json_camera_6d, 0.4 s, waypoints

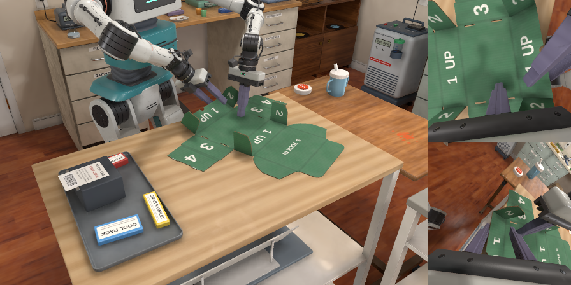R 11 -156 1454, 61 48 63, 73 -5 -68, 57. L 101 -110 1430, -10 92 39, -80 -31 51, 0. Base. Camera 695, -1 -84 -54
{"right": {"position": [0.011, -0.156, 1.454], "rotation": [0.293, -0.874, 0.388, 0.734, -0.055, -0.677], "gripper": 0.057}, "left": {"position": [0.101, -0.110, 1.430], "rotation": [-0.587, 0.256, -0.768, -0.803, -0.306, 0.511], "gripper": 0.000}, "base": [0.000, 0.000, 0.000]}

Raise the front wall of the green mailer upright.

{"right": {"position": [0.030, -0.165, 1.432], "rotation": [0.344, -0.875, 0.341, 0.766, 0.052, -0.641], "gripper": 0.020}, "left": {"position": [0.100, -0.104, 1.435], "rotation": [-0.583, 0.248, -0.774, -0.804, -0.314, 0.505], "gripper": 0.000}, "base": [0.000, 0.000, 0.000]}
